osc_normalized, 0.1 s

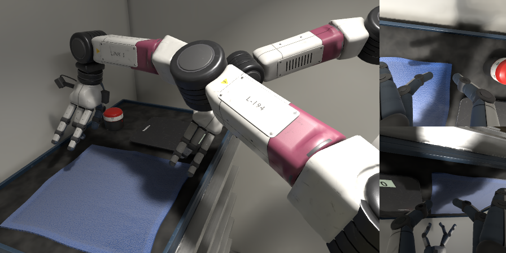R 525 285 1033, 26 48 -84, -86 51 3, 40, tips 0 -30 145, 23 101 131, 0 28 147, -23 101 131. L 716 493 1035, 12 17 -98, 74 -68 -3, 40, tips 0 30 145, 23 -103 129, 0 -28 147, -23 -103 129. Camera -31 522 1425, 80 -36 -48, -41 -91 0

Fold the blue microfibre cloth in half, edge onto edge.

[0.000, -0.004, -0.106, 0.000, 0.000, 0.000, 0.37, 0.000, 0.000, 0.000, 0.000, 0.000, 0.000, 0.000, 0.000, 0.000, 0.000, 0.000, 0.000, 0.002, -0.008, -0.106, -0.029, 0.020, 0.000, 0.38, 0.000, 0.000, 0.000, 0.000, 0.000, 0.000, 0.000, 0.000, 0.000, 0.000, 0.000, 0.000]
